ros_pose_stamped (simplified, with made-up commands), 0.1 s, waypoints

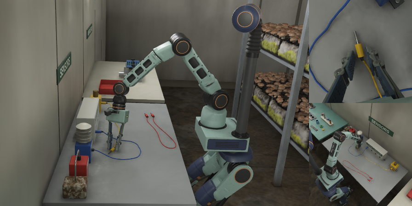R 544 140 24, 10 24 -96, 93 -38 0, 28. Base. Camera 508 1724 802, -9 -94 -33, -100 7 6
pose: {position: {x: 0.5444, y: 0.1397, z: 0.0239}, orientation: {x: -0.822, y: -0.553, z: -0.111, w: 0.074}}
gripper: {position: 0.0278}
base: {forward: 0.0000, left: 0.0000, turn_left: 0.000}

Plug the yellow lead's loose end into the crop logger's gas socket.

pose: {position: {x: 0.5448, y: 0.1401, z: 0.0220}, orientation: {x: -0.823, y: -0.553, z: -0.111, w: 0.074}}
gripper: {position: 0.0000}
base: {forward: -0.0003, left: -0.0003, turn_left: 0.000}
